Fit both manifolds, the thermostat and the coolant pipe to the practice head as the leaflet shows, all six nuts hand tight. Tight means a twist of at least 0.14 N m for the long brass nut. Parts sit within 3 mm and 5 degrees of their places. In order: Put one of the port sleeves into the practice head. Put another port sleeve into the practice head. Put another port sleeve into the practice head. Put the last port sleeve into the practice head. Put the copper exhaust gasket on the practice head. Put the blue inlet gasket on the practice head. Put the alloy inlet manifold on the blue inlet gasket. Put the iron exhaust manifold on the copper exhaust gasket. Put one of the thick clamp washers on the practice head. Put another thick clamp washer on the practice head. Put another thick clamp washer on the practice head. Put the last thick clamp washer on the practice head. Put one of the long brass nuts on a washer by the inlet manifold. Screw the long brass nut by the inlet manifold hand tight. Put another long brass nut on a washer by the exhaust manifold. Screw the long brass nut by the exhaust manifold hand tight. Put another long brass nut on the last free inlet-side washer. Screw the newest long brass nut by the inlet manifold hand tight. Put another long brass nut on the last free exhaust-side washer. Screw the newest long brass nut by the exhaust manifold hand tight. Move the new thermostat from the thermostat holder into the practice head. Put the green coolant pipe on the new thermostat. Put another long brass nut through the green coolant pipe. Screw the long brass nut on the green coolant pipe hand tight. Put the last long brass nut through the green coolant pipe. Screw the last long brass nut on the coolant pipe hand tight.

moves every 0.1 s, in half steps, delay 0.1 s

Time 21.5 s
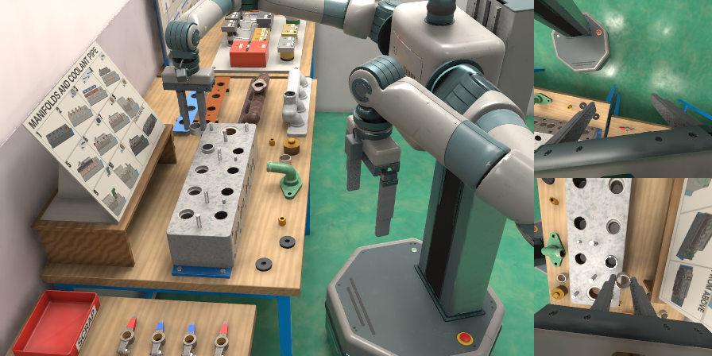C537 R441702574500600501401500515035e477633651 L538674451500600500525500403128e597634397

R525510363499484501500
R521528391
R515542433
R507544469
R504532493
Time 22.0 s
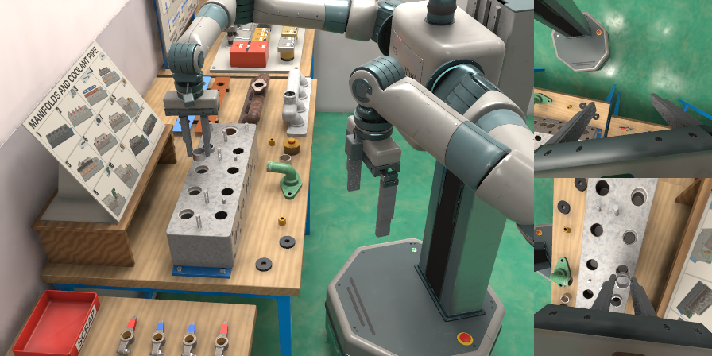C537 R446706548500600501400500505035e473635628 L538674450500600500525500403128e597634397

R501516499
hold
hold
hold
hold
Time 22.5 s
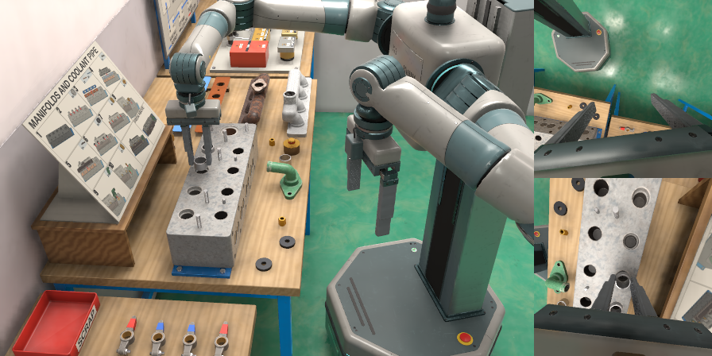C537 R446710546500600500400500505035e473637627 L538674451500600500525500403128e597634397

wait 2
R503500503
R503504503
R503506503
R502508504
R500510503
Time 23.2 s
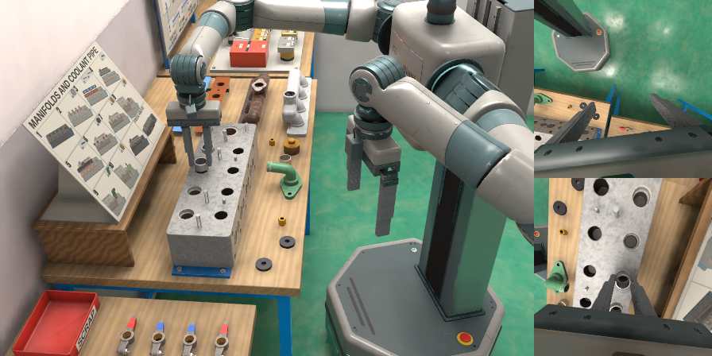C537 R446711546500600500400500505035e472638627 L538674451500600500525500403128e597634397

R501510501
R501510501
R501510501
R501510501
R501508501
